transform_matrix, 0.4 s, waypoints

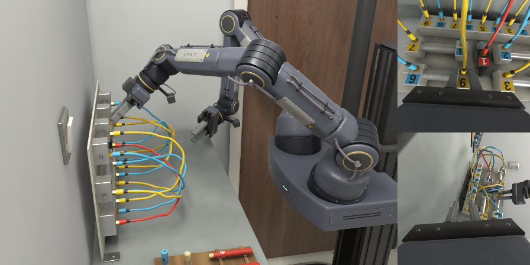R 404 -255 96, 70 67 -23, 1 32 95, 23. L 666 -70 269, 71 -1 -71, 1 100 0, 23. Base. Camera 617 1055 727, -15 -89 -42, -99 17 0
right matrix: -0.710 0.005 0.704 0.404 0.668 0.322 0.671 -0.255 -0.223 0.947 -0.233 0.096; gripper: 0.023
left matrix: -0.707 0.009 0.707 0.666 0.004 1.000 -0.009 -0.070 -0.707 -0.003 -0.707 0.269; gripper: 0.023
base: 0.000 0.000 0.000

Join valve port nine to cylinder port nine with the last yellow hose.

right matrix: -0.710 0.005 0.704 0.403 0.668 0.323 0.671 -0.255 -0.224 0.946 -0.232 0.096
left matrix: -0.709 0.008 0.705 0.621 0.004 1.000 -0.008 -0.070 -0.705 -0.003 -0.709 0.274
